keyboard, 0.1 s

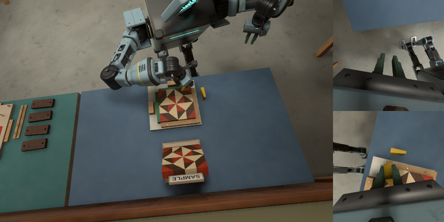R 53 809 500, 42 89 16, 50 -9 -86, 19. L 389 771 723, -1 100 0, -97 -1 25, 21. Base. Camera 937, -8 92 39, 100 9 0

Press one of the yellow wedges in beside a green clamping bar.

R> a12 r1 w6 i1 e3 l5 x19
